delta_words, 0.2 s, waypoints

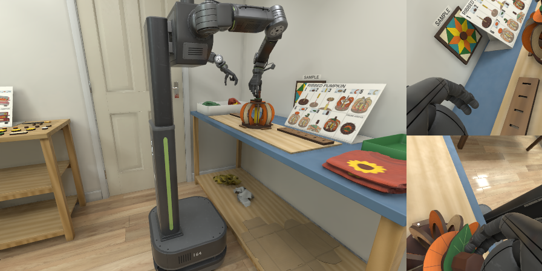R 331 81 1169, 24 93 29, -60 37 -71, 28, tips 13 17 104, 20 58 106, 6 58 105, -8 34 56, -18 33 50. L 209 27 1499, 0 100 0, -97 0 23, 58, tips 13 -4 105, 20 -74 105, 5 -75 105, -9 -34 55, -18 -33 50. Base. Camera 1088, 0 28 96, 100 1 0

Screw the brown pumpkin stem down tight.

R right 1 down 1 away 1 cw 37 close 17t502518496i499491497m499491496r500500497l501501497 L right 0 tipaway 0 open 1t500501500i500500500r500500499l500500499 B500500500
